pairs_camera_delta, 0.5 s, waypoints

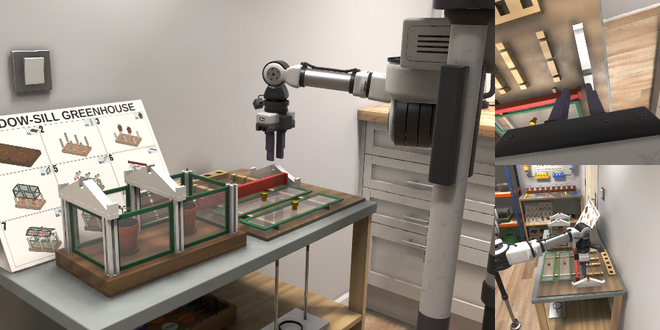R 76 -27 1535, -1 97 24, 68 -17 71, 30. Base. Camera 446, 1 -97 -25

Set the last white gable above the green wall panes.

position x=+1 y=+2 z=+34 rotation rx=+0.5 ry=-0.1 rz=+0.1 | base forward=+0 left=+0 turn_left=+0.0
